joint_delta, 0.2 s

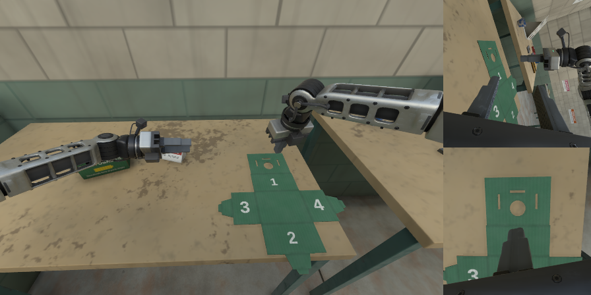R joints 92 30 -101 80 -95 69 33, 564 -134 118, 24 6 -97, 34 -94 2, 0. L joints 55 57 -73 85 164 -44 137, 515 151 150, 29 -94 -16, -46 -28 84, 50. Torso joints 407. Base. Camera 124 8 489, 76 7 -65, 9 -100 0

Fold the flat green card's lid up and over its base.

R494476495470484498605501 L421441601413498385603500 B500500500
